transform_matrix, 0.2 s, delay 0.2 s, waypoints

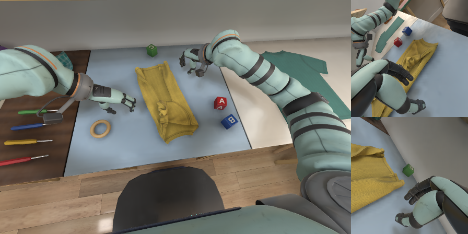R 605 -130 67, 15 9 -98, 85 50 18, 30, tips 13 18 105, 17 60 105, 3 61 105. L 419 122 87, 0 0 -100, -10 100 0, 43, tips 13 -12 104, 17 -67 105, 3 -67 105. Base. Head -9 49. Camera 219 -11 439, 40 -10 -91, -14 -99 5
right matrix: -0.506 0.849 0.154 0.605 0.862 0.497 0.094 -0.130 0.003 0.181 -0.984 0.067; gripper: 0.030; thumb: 0.013 0.018 0.105; index: 0.017 0.060 0.105; middle: 0.003 0.061 0.105
left matrix: -0.995 -0.099 0.004 0.419 -0.099 0.995 0.001 0.122 -0.004 0.000 -1.000 0.087; gripper: 0.043; thumb: 0.013 -0.012 0.104; index: 0.017 -0.067 0.105; middle: 0.003 -0.067 0.105
base: 0.000 0.000 0.000
head: -0.150 0.849

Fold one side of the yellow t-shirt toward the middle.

right matrix: -0.499 0.853 0.151 0.605 0.866 0.491 0.091 -0.130 0.004 0.176 -0.984 0.067
left matrix: -0.996 -0.092 0.004 0.414 -0.092 0.996 -0.004 0.089 -0.004 -0.005 -1.000 0.087; gripper: 0.044; thumb: 0.013 -0.011 0.104; index: 0.017 -0.068 0.105
